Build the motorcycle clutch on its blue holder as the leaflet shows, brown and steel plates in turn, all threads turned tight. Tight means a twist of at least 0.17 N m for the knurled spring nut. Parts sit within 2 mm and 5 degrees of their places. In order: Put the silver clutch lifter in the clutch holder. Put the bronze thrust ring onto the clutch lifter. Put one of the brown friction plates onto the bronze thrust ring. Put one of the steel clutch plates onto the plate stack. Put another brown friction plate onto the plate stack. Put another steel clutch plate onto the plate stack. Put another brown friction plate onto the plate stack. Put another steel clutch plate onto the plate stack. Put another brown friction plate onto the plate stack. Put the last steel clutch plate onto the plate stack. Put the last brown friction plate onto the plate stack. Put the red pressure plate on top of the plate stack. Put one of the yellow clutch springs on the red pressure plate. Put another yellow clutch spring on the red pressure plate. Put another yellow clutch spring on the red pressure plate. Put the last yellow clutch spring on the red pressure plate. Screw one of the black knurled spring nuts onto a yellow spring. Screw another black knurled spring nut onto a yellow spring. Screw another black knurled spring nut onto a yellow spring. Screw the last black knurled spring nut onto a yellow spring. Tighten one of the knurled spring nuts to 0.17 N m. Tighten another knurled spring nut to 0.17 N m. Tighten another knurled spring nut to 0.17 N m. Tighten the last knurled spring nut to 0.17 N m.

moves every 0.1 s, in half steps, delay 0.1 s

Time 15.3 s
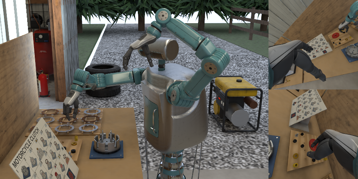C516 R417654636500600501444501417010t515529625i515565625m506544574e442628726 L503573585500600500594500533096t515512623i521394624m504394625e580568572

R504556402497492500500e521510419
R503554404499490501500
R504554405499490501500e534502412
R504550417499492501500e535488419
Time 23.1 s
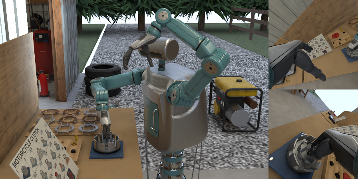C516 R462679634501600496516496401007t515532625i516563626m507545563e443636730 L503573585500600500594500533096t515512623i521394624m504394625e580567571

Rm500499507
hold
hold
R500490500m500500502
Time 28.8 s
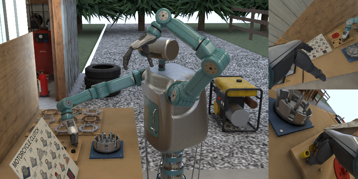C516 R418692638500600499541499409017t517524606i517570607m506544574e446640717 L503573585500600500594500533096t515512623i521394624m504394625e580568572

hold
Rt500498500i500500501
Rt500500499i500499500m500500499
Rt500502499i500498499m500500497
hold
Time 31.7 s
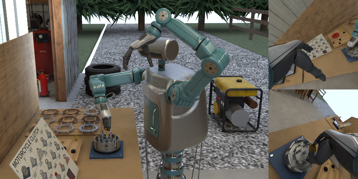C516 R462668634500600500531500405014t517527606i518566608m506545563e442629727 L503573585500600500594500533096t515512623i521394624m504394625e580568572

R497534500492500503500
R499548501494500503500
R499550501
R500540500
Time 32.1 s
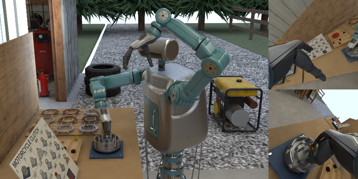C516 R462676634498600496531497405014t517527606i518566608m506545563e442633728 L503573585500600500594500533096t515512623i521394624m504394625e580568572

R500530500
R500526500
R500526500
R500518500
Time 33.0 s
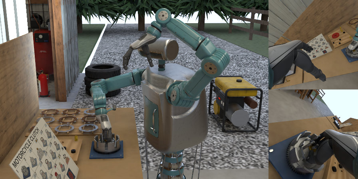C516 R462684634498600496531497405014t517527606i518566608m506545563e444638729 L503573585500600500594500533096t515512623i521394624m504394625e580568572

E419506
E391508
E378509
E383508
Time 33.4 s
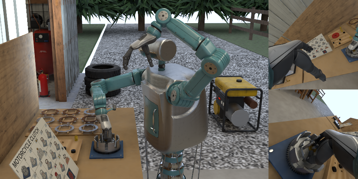C516 R462684634498600496531497405014t517526607i518566608m506545563e444638729 L503573585500600500594500533096t515512623i521394624m504394625e580568572

E405507
E440504
hold
hold
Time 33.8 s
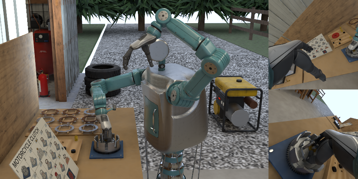C516 R462684634498600496531497405014t517526607i518566608m506545563e444638729 L503573585500600500594500533096t515512623i521394624m504394625e580568572

hold
hold
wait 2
Rt500502499i501496498
Rt500501500i500498500
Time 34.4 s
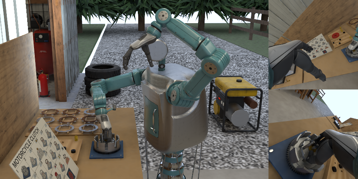C516 R462684634498600496531497405014t517526607i518566608m506545563e444638729 L503573585500600500594500533096t515512623i521394624m504394625e580568572

Rt500499500i500501500
Rt500498500
Rt500497500i500502499
Rt500497500i500503500
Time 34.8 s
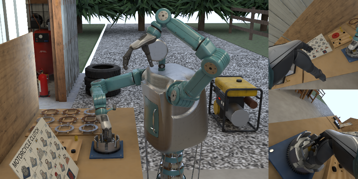C516 R462683634498600496531497405016t517525607i518567608m506545563e444638729 L503573585500600500594500533096t515512623i521394624m504394625e580568572

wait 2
Rt499498501
Rt499497501
R498500500
R498484500
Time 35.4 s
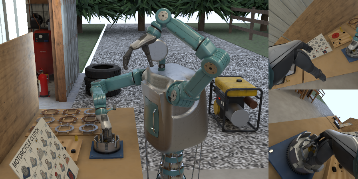C516 R462683634498600496531497405020t517523607i518570608m506545563e443638729 L503573585500600500594500533096t515512623i521394624m504394625e580568572

R498462500
R500448500t500501500i499501500m500499504
R500448500t500502500m500499507
R496452510500502500500t500502499m500499507e494468508
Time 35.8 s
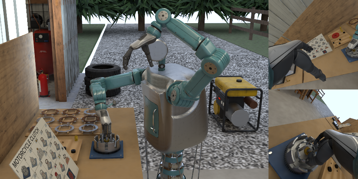C516 R462676634498600496531497405020t516521607i517570608m506544566e443635729 L503573585500600500594500533096t515512623i521394624m504394625e580568572

R492458522500504500500m500500506
R479472550498506500500m500500504
R468486577498508498500m500500503
R460494597498512498500
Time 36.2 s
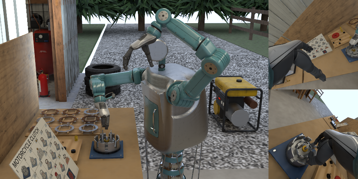C516 R458668641498600495528496404019t517523606i517571608m506543573e442630734 L503573585500600500594500533096t515512623i521394624m504394625e580568572

R456498603500512498500
R456504605500512498500e526496609
R456510603500512498500e534494607
R458518603500514498500
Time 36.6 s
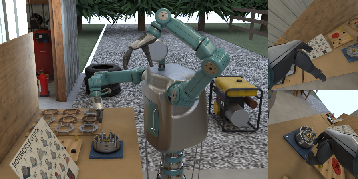C516 R449668663499600494519494402019t517523606i517571608m506543574e445630757 L503573585500600500594500533096t515512623i521394624m504394625e580568572

R458522603500514498500
R458526603500512498500
R456528601500512500500
R456526601500512500500
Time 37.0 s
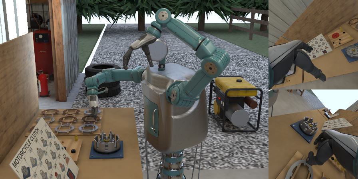C516 R440673685499600493509493401019t517523606i517571608m506543574e455631778 L503573585500600500594500533096t515512623i521394624m504394625e580568571

R458526603500512498500
R458528601500512498500
R458528599500512498500
R462524591500512500500
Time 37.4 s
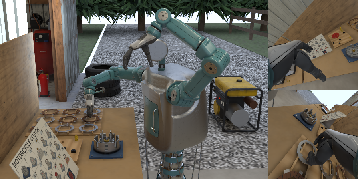C516 R431679706500600493500493400019t517523606i517571608m506543574e467629791 L503573585500600500594500533096t515512623i521394624m504394625e580568571

R468520577500510500500
R481512548500506500500
R492504518
hold
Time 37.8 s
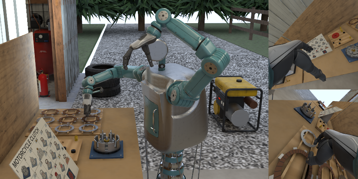C516 R426682720499600492494492400019t517523606i517571608m506543574e475627797 L503573585500600500594500533096t515512623i521394624m504394625e580568572

hold
R502524498t500502500i500498500
R502544500
R500550500t501504499i501496498m500500497
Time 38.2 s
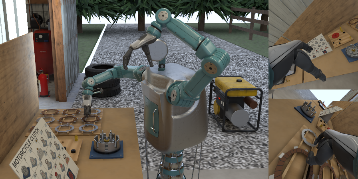C516 R426685720499600492494492400018t517524606i517570608m506543574e474628797 L503573585500600500594500533096t515512623i521394624m504394625e580568572

R500542500t501500500i500499500m500500501e492504494
R502532500t500502500i500498500m500500499
R500522500500500500500t500499501i500501501m500500502
R500514500
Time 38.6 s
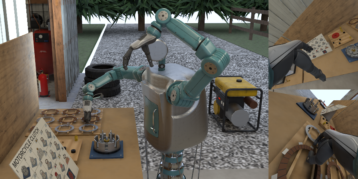C516 R426693720499600492494492400014t517526606i517567607m506543573e473629796 L503573585500600500594500533096t515512623i521394624m504394625e580568572

Rt500499500
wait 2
Rt500505500i500495500
hold
Ri500495500
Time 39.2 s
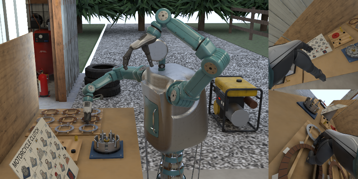C516 R426694720500600492494492400014t517526606i517567608m506543574e473630796 L503573585500600500594500533096t515512623i521394624m504394625e580568572

Ri501495500
Ri500495500
Rt501502498i501496498m500500499
Rt501508496i502492495m500500497
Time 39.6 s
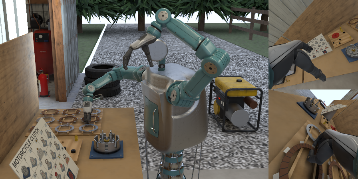C516 R426694720500600492494492400008t517529607i518562608m506543574e473630796 L503573585500600500594500533096t515512623i521394624m504394625e580568572

Rt501513494i502489493
Rt501511495m500500497
Rt501513494i502487494m500500497
Rm500500497
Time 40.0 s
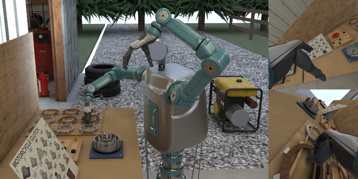C516 R426694720500600492494492400006t517531605i518561607m506543571e473630796 L503573585500600500594500533096t515512623i521394624m504394625e580568572

Rm500500497
Rt501509496i502488494m500500497
Rt501506498i502491496m500500497
R500490498t500503499i501493497m500501498
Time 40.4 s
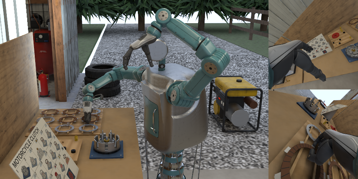C516 R426694720500600492494492400005t517533605i518561608m506543568e473630796 L503573585500600500594500533096t515512623i521394624m504394625e580568572

R500470498t501500500i501496498m500501500
R506458484i501495498m500500502
R515456462500498500500
R523460436502498500500t500502498m500500503
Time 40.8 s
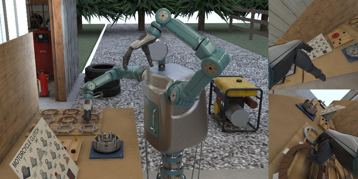C516 R426689718500600492494492400006t518531606i518561608m506544567e473628796 L503573585500600500594500533096t515512623i521394624m504394625e580568572

R530466415502498500500m500500502
R534468401502496500500m500500502
R536468397502496500500
R536468397
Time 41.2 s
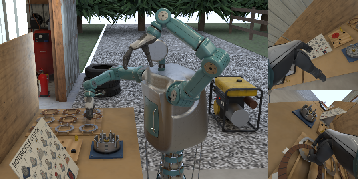C516 R432681702500600494497494400006t518531607i518561608m506544569e466630790 L503573585500600500594500533096t515512623i521394624m504394625e580568572

R538468399502498500500e443502433
R538470399502496500500e444500425
R536472399502496500500e446498415
R536474397e450500407
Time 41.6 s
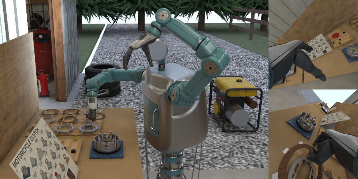C516 R440675680500600496499496400006t518531607i518561608m506544570e454631776 L503573585500600500594500533096t515512623i521394624m504394625e580567572

R538478397502498500500e454498401
R538482397502496500500e462496395
R538484395502496500500e470494391
R538488395e478494388
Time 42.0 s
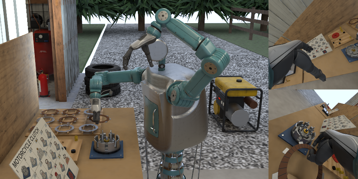C516 R448670658500600497501497400006t518531607i518561608m506544570e445631755 L502573585500600500594500533096t515512623i521394624m504394625e580567572

R538492395502498500500e486494388
R536494397502496500500e496494390
R538496399e506494392
R534498411500498500500e512494406
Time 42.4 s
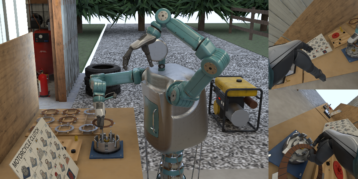C516 R456668636500600500503500400006t518531607i518561608m506544570e442629731 L502573585500600500594500533096t515512623i521394624m504394625e580568572

R526500429500498500500
R515502454
hold
R502500498
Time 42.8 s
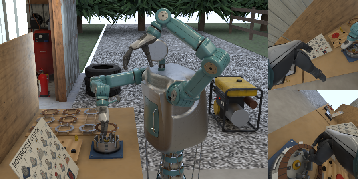C516 R462668620500600500505500400006t518531607i518561608m506544570e444628715 L503573585500600500594500533096t515512623i521394624m504394625e580567572

hold
hold
R498506500494500498500
R498514500490500496500
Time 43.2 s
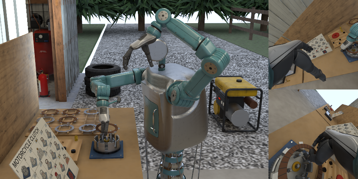C516 R462668620500600500505500400006t518531607i518561608m506544570e444628714 L503573585500600500594500533096t515512623i521394624m504394625e580568572

R498526502490500496500t499502499
R498536500492500498500
R500542500496500498500
R500540500
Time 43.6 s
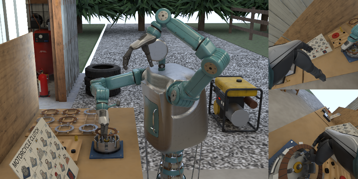C516 R462673620503600493504493400006t518531607i518561608m506544570e444634718 L503573585500600500594500533096t515512623i521394624m504394625e580568572

R500534500
R500526500
R500522500
R500520500
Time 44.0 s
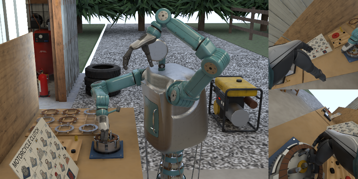C516 R462681620503600493504493400006t518531607i518561608m506544570e445638718 L503573585500600500594500533096t515512623i521394624m504394625e580568572

hold
hold
R500502500
hold
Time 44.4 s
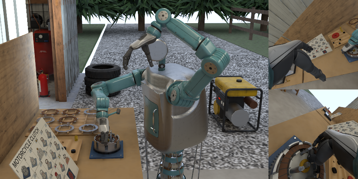C516 R462683620503600493504492400006t518531607i518561608m506544570e446640719 L503573585500600500594500533096t515512623i521394624m504394625e580568572

Rt500501499i501497498
Ri500499500
Rt500499500i500501500
Rt500498500
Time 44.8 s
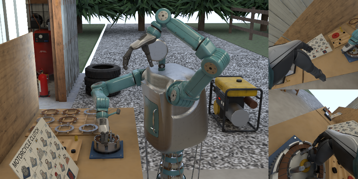C516 R462683620503600493504493400006t518531607i518561608m506544570e446640719 L503573585500600500594500533096t515512623i521394624m504394625e580568572

Rt500497501i500502500
Rt500497500i500503500
hold
hold
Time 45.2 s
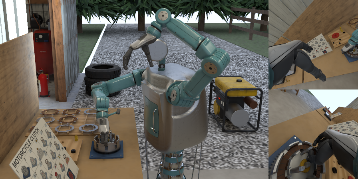C516 R462683620503600493504492400010t518528607i518563608m506544570e446640719 L503573585500600500594500533096t515512623i521394624m504394625e580568572

hold
hold
R500496500
R500480500
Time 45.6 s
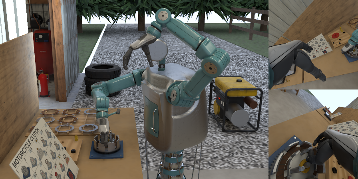C516 R462683620503600493504493400012t518527607i518565608m506544570e446640718 L503573585500600500594500533096t515512623i521394624m504394625e580568572

R500464500
R500454500t499501500i499501500m500500502
R500452502m500500503e494468498
R498456506m500500503e492468504
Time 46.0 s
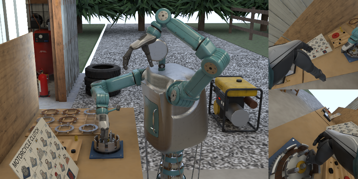C516 R462677620503600493504492400012t518527607i518565608m506544570e445637718 L503573585500600500594500533096t515512623i521394624m504394625e580568572

R492460516500498500500m500500502
R481472540498496500500
R471484563498492500500i500500499m500500501
R462494583498490500500
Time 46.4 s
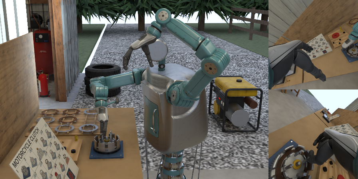C516 R460669624503600492506492400012t517528607i517566608m506544573e443632722 L503573585500600500594500533096t515512623i521394624m504394625e580568572

R458498591496490500500
R456504595496488500500
R456510595498488500500
R456518593498488500500
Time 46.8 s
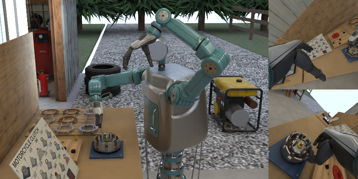C516 R452668643503599489513489401012t517528607i517566607m506544574e443633742 L503573585500600500594500533096t515512623i521394624m504394625e580568572

R458526591498490500500e522506582
R458530591498490500500
R458534589498490500500
R458536589498488502500
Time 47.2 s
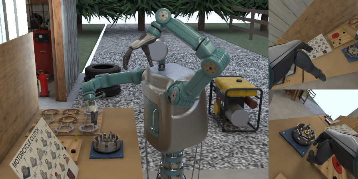C516 R443673662504599488521487403012t517528607i517566607m506544574e447636760 L503573585500600500594500533096t515512623i521394624m504394625e580568572

R458536587498488502500
R464532577498490500500
R471526563498492500500
R483514536
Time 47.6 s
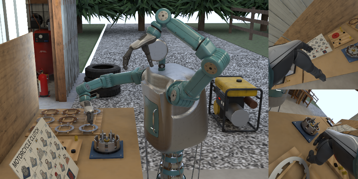C516 R434680680505599486528485405012t517528607i517566607m506544574e454639772 L503573585500600500594500533096t515512623i521394624m504394625e580568571

R494504512
hold
hold
R500524500t500499499i500501500
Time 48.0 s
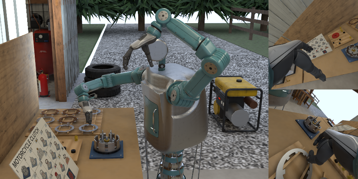C516 R432682685505599485530485406012t517528607i517566607m506544574e455639775 L503573585500600500594500533096t515512623i521394624m504394625e580568572

R500544502500502500500
R500550502i500501500
R500542500t500499500e502510498
R500532498
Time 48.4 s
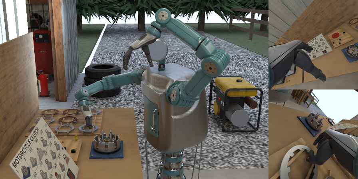C516 R432690685505599485529485406013t517527606i517567608m506544574e456642774 L503573585500600500594500533096t515512623i521394624m504394625e580568572

R500522500
R500512500
R500504500
hold
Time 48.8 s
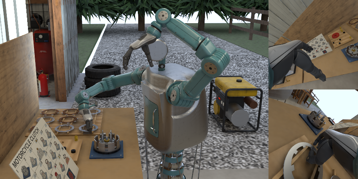C516 R432694685505599485530485406013t517527606i517567608m506544574e456643774 L503573585500600500594500533096t515512623i521394624m504394625e580568572

hold
Rt500505500i500495500
hold
Rt501504500i501495500
Ri501495500
Rt500502500i500495500
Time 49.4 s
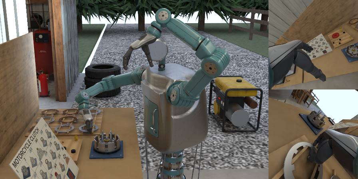C516 R432694685505599485530485406007t517531606i518563608m506544574e456643774 L503573585500600500594500533096t515512623i521394624m504394625e580568572

Rt500499499i500498499
Rt500501498i500498498m500500499
Rt501504498i501496498m500500498
Rm500500497
hold
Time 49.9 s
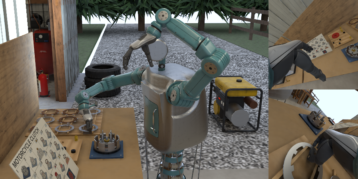C516 R432694685505599485530485406006t518531605i518560607m506544573e456643774 L503573585500600500594500533096t515512623i521394624m504394625e580568572

hold
Rm500500499
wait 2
R500494500
R500480500
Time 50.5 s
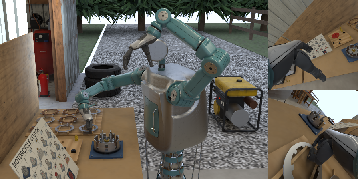C516 R432694685505599485530485406005t518533605i518561608m506544570e456643774 L503573585500600500594500533096t515512623i521394624m504394625e580568572

R502466496
R506460488
R513458472502504500500
R523456452504506500500
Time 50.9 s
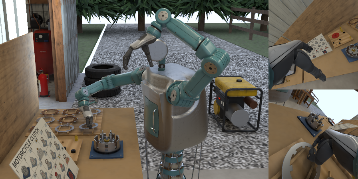C516 R432688684505599485530485406005t518532606i518560608m506544570e456641774 L503573585500600500594500533096t515512623i521394624m504394625e580568572

R531452433504508500500
R538448421506508502500e467476449
R542450415506510502500e465474439
R544454411506510500500e466476429
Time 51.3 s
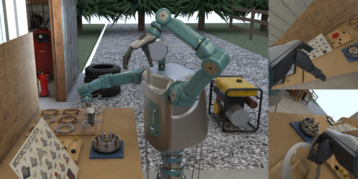C516 R438678671503599488525488404005t518532606i518560608m506544570e450638767 L503573585500600500594500533096t515512623i521394624m504394625e580567572

R544462407506512500500e468478417
R544468405506512502500
R546478405506512502500
R548486403506512500500
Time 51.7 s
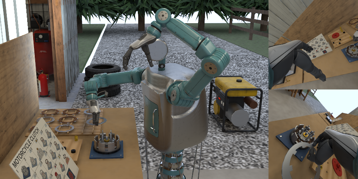C516 R448670652501600493517493402005t518532606i518560608m506544570e444633749 L503573585500600500594500533096t515512623i521394624m504394625e580567572

R546494403506512500500
R546498405506510502500
R540500419506510502500t499502499i501496498e508484408
R531500437504508500500e510486428
